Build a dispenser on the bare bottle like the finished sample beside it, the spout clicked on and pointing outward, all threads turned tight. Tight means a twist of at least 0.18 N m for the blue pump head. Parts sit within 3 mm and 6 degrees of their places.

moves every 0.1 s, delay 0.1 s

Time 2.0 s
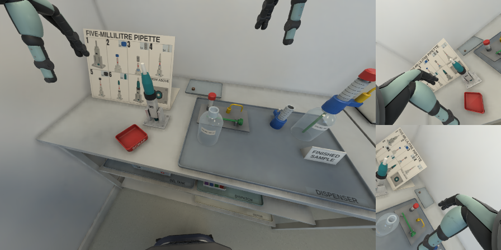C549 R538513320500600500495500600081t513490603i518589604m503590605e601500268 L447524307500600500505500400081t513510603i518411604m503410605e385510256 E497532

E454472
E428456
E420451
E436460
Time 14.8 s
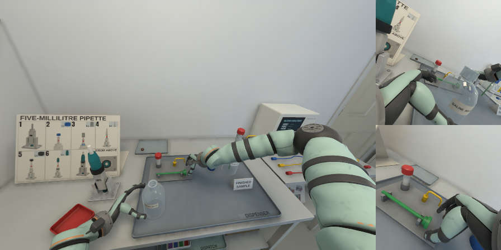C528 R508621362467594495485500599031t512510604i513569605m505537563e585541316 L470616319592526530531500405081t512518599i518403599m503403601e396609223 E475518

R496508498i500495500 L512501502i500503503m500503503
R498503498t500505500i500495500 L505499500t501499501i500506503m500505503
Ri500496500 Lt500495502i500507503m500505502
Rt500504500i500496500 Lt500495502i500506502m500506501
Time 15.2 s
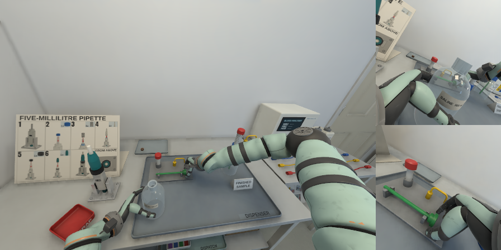C528 R507625362467594495484500599022t512515604i513564605m505537563e583544317 L475618320592526530531500405081t512515601i518407603m503408604e401613224 E475518

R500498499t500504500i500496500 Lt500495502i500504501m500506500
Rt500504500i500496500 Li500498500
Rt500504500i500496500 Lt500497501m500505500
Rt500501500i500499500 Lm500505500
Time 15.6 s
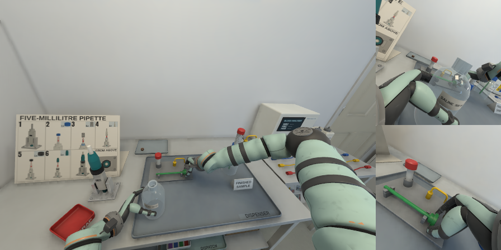C528 R507625362467594495484500599016t512519604i513559605m505537563e583544318 L475618320592526530531499405081t513510603i518413605m503414605e401613224 E475518

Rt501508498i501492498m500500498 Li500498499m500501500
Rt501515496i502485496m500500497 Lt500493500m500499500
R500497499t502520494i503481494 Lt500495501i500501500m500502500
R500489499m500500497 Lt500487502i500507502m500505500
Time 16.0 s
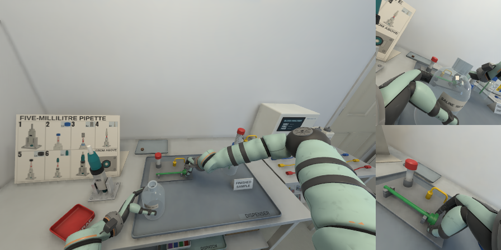C528 R507625362467594495484500599014t513521604i513558605m505537562e583544318 L475618320592526530531500405081t513508604i518410603m503416605e401613224 E475518

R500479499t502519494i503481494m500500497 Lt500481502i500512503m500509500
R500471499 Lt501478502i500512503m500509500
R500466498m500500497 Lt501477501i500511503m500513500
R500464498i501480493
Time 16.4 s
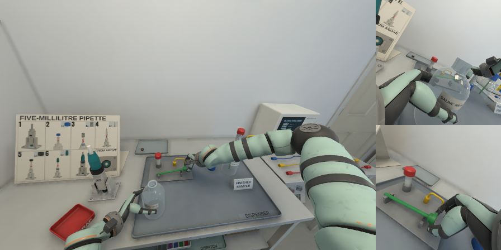C528 R507620362467594495485500599013t513522604i514558605m505537558e584539316 L475618320592526530531500405075t513503605i518415605m503416605e401613224 E475518

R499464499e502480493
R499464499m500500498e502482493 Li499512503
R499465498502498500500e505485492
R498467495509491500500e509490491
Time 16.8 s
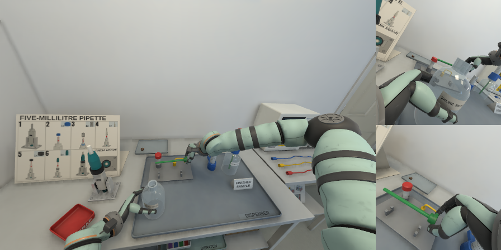C528 R507603362467594495484500599013t513522604i513558605m505537556e587531312 L475617320592526530531500405075t513503605i518414605m503416605e401613224 E475518

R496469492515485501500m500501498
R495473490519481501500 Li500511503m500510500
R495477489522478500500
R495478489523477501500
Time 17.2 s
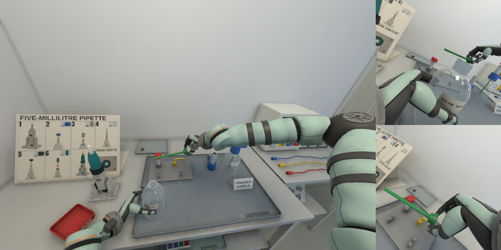C528 R505590359466594508465480592013t513522604i513558605m505538553e593529308 L475617320592526530531500405076t513504604i517415606m503418605e401613224 E475518

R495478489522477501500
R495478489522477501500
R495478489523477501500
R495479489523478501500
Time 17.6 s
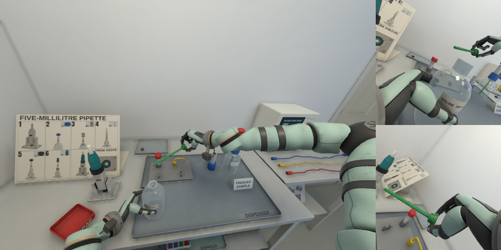C528 R502580356459588526438452562013t513522604i513558605m505538553e600531303 L475617320592526530531500405076t513505604i518415606m503418605e401613224 E475518

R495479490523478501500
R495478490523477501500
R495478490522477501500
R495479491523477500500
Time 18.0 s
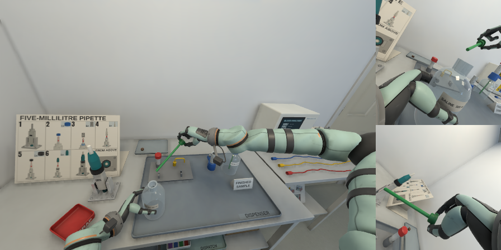C528 R500571352447575539424437518013t513522604i513558605m505538553e605536300 L475617320592526530531500405076t513505604i518415606m503418605e401613224 E475518

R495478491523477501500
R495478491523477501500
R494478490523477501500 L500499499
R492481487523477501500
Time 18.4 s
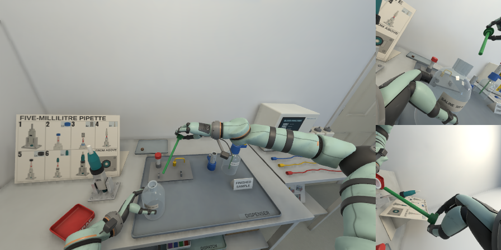C528 R498563349435563542425438476013t513522604i513558605m505538553e606545302 L475617320592526530531500405076t513505604i518415606m503418605e401613224 E475518

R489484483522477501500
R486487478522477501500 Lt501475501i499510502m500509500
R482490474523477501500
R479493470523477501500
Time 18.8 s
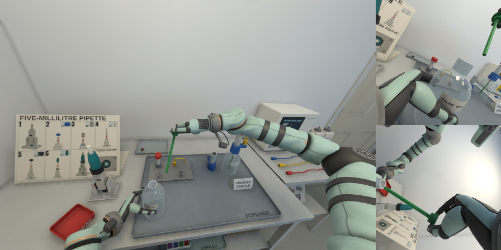C528 R494556343420548536442454433013t513522604i513558605m505538553e602550307 L475617320592526530531500405076t513505604i518415606m503418605e401613224 E475518

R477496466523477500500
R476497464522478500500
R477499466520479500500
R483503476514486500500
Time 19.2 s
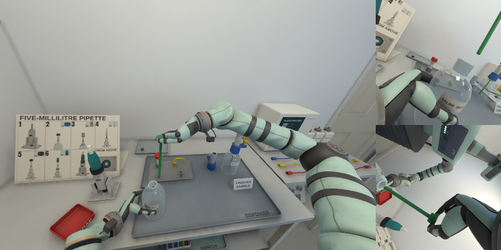C528 R484553329410537522470483406013t513522604i513558605m505538553e592552314 L475617320592526530531500405076t513506604i518415606m503419606e401613224 E475518

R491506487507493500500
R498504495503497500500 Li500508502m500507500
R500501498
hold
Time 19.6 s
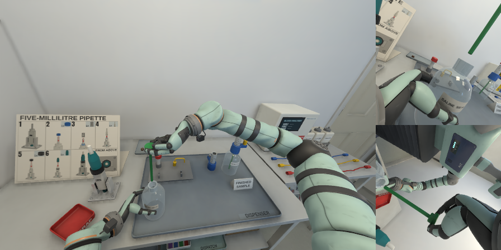C528 R478555320407534511488500401013t513522604i513558605m505538553e587553317 L475617320592526530531500405076t513506604i518416606m503419606e401613224 E475518

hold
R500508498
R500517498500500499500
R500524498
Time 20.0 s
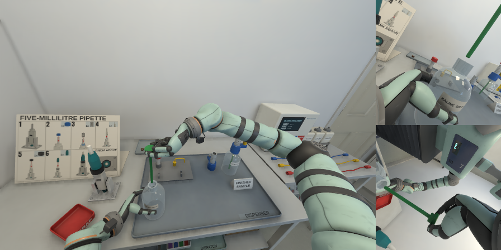C528 R478558320407534511488500401013t513522604i513558605m505538553e587553317 L475618320592526530531500405076t513505604i518415606m504418606e401613224 E475518

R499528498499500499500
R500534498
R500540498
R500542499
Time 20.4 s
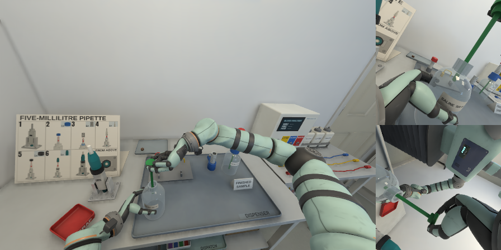C528 R478573320407535511489499401013t513522604i513558605m505538553e588559316 L475618320592526530531500405076t513505604i518415606m504418606e401613224 E475518

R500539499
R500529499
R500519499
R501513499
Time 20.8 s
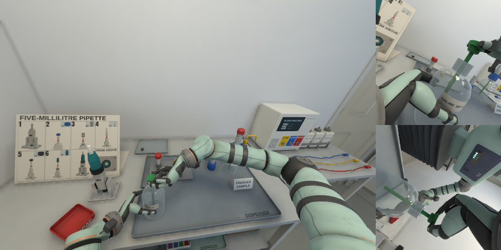C528 R477587320407535510489499401013t513522604i513558605m505538553e588568315 L475617320592526530531500405076t513505604i518415606m504418606e401613224 E475518

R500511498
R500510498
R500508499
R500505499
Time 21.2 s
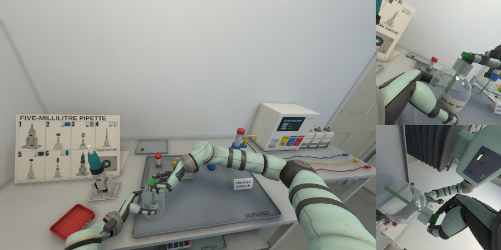C528 R478593320407535511488500401014t512521604i513557605m505538553e588571315 L475618320592526530531500405076t513505604i518415606m504418606e401613224 E475518

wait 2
Rt502515496i502486496
R500498498500499500500t501505499i501495499 Lt501474501i499508502m500509500
R501498498500498500500t500499500i500501500
R502498499t500499500
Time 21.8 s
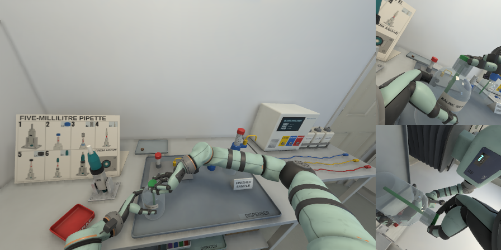C528 R478594320407535511489500401014t512521604i513557605m505538553e588571315 L475618320592526530531500405076t513505604i518415606m504418606e401613224 E475518

R507494498501499500500t500499500i500502500
R512490498t500499500i500502500
R515488497t501494500i500506500m500500501
R517486497t501489500i500512500m500499505
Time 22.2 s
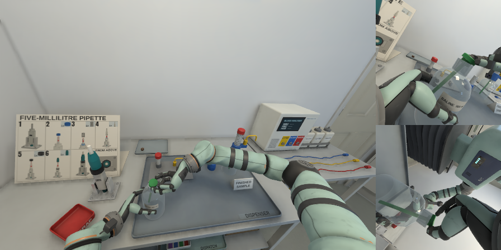C528 R481592319407535509491500400017t512518604i513559605m505538553e590570314 L475617320592526530531500405076t513504604i518415606m504418606e401613224 E475518

R520481497t501485500i500515500m500498506
R522477497m500499506e517480491
R519479497t500493500m500500505
R513483498
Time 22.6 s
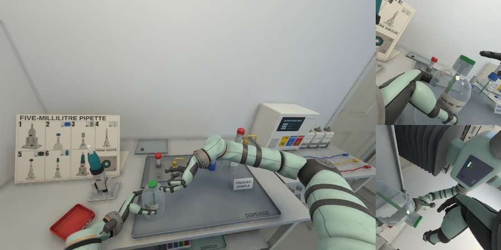C528 R489585319407535509490500400037t513506605i513573605m505536558e598563310 L475618320592526530531500405076t513505604i518415606m504418606e401613224 E475518

R506491499
R502497499m500500501
Rm500500501
hold
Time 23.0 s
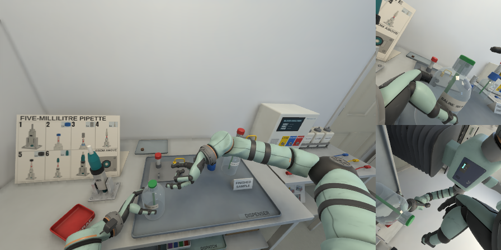C528 R493581318407535509491500400041t512503604i513575605m505537562e600560308 L475618320592526530531500405076t513505604i517415606m504418606e401613224 E475518

hold
Rt500499500i501503501m500500504
Rt500495500i502507500m499503518
Rt500490500i504511500m498521536
Rt500488499i504511499m498541538
Rm499550526
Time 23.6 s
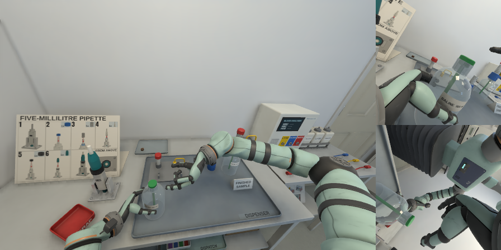C528 R493581318407535509491500400050t512498605i514582605m504539580e600560308 L475618320592526530531500405076t513505604i517415606m504418606e401613224 E475518

Rm500533509
Rm500520501
hold
hold
